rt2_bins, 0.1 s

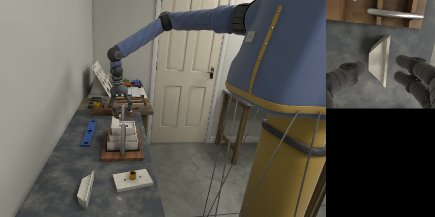R 632 -580 68, -14 0 -99, -99 -1 14, 47, tips 0 -35 177, 15 34 178, -15 34 178. Camera 671 725 551, -22 -92 -33, -97 20 9

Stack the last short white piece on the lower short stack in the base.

0 128 128 121 128 128 128 176 128 128 128 128 128 128 128 128 128
